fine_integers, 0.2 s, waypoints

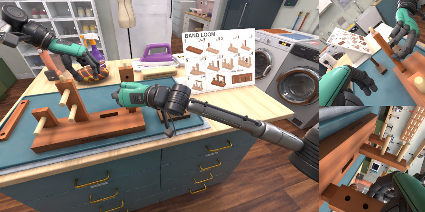R 558 72 129, 92 21 -34, -22 98 1, 38, tips 15 19 124, 24 72 125, 6 72 125, -11 43 56, -22 42 51. L 621 223 169, 3 -17 -99, -18 97 -17, 37, tips 15 -21 124, 23 -72 126, 7 -73 125, -10 -40 66, -21 -39 60. Base. Head -4 33. Camera 144 -6 417, 76 -6 -65, -7 -100 1
55760,7153,12934,-2072,19111,1546,3835,1516,1863,12421,2360,7183,12520,637,7213,12510,-1052,4281,5550,-2223,4184,5050,62103,22324,16873,-2862,31039,-2701,3678,1476,-2083,12423,2339,-7246,12563,670,-7277,12481,-959,-3983,6589,-2108,-3871,5982,0,0,0,-672,5771

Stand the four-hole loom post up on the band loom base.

55780,7163,12469,-2072,19109,1549,2379,1722,4459,11799,2276,5826,12219,592,6084,12174,-1073,4306,5516,-2187,4180,5052,62091,22319,16881,-2862,31037,-2700,3723,1487,-2083,12424,2284,-7240,12545,670,-7279,12544,-964,-3976,6578,-2085,-3867,5988,2,6,1,-669,5770
